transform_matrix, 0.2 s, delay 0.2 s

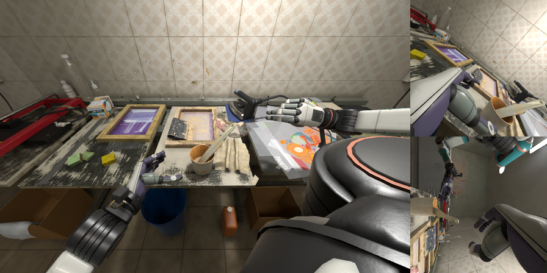R 237 -506 216, 95 12 -30, 8 82 56, 32, tips 14 24 122, 24 71 123, 6 71 123, -9 31 78, -18 33 70. L 392 -174 116, -14 -96 -26, -99 15 0, 93, tips 15 10 122, 21 -103 119, 4 -105 123, -12 -106 119, -28 -102 98. Camera 118 -60 469, 54 -54 -65, -71 -71 0
right matrix: -0.313 0.077 0.947 0.237 0.556 0.823 0.117 -0.506 -0.770 0.563 -0.300 0.216; gripper: 0.032; thumb: 0.014 0.024 0.122; index: 0.024 0.071 0.123; middle: 0.006 0.071 0.123; ring: -0.009 0.031 0.078; little: -0.018 0.033 0.070
left matrix: -0.035 -0.989 -0.142 0.392 -0.257 0.146 -0.955 -0.174 0.966 0.003 -0.260 0.116; gripper: 0.093; thumb: 0.015 0.010 0.122; index: 0.021 -0.103 0.119; middle: 0.004 -0.105 0.123; ring: -0.012 -0.106 0.119; little: -0.028 -0.102 0.098

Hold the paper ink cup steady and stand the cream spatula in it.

done
